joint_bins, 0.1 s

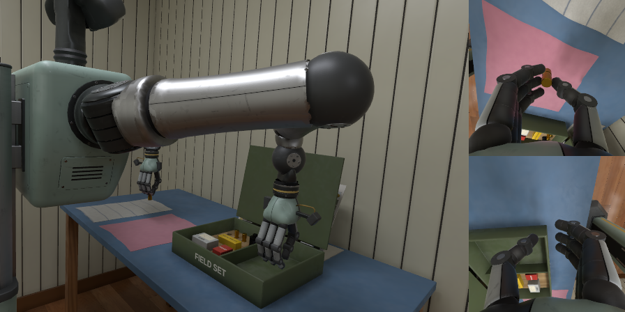R joints 117 69 -120 125 -80 5 -37, 412 -350 962, 0 1 -100, -100 0 0, 28, tips 0 -24 145, 23 22 146, 0 22 146, -23 22 147. L joints 112 64 -120 101 -78 7 -39, 497 418 948, 1 0 -100, 96 28 0, 14, tips 0 16 145, 23 -12 146, 0 -15 147, -23 -10 146. Torso joints 749. Base. Camera -158 -752 1266, 70 71 -11, 72 -70 7

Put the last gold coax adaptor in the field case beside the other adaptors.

128 128 128 128 128 128 128 58 128 128 128 128 128 128 128 128 128 128 128 128 126 115 130 125 130 131 140 0 128 129 129 128 128 128 128 127 128 128 128 128 129 128 128 128
